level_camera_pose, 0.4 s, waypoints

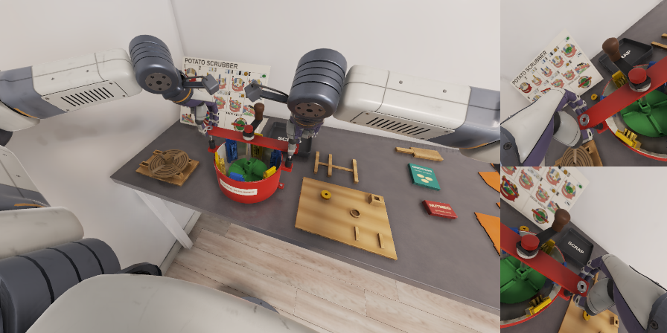R 115 292 351, 0 100 0, 33 0 94, 30, tips 15 25 124, 24 70 125, 6 70 125, -10 43 55, -22 42 51. L -126 292 435, 0 100 0, -33 0 -94, 30, tips 15 -25 124, 23 -70 125, 6 -70 125, -10 -43 55, -22 -42 51. Base. Camera 478, 0 73 68, 100 0 0
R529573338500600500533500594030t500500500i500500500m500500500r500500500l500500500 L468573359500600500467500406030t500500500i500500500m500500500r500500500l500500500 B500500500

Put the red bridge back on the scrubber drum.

R529575338500600500532500595015t503526492i498486496m499487496 L468575358500600500467500406016t503474491i498515496m500514495l501501500
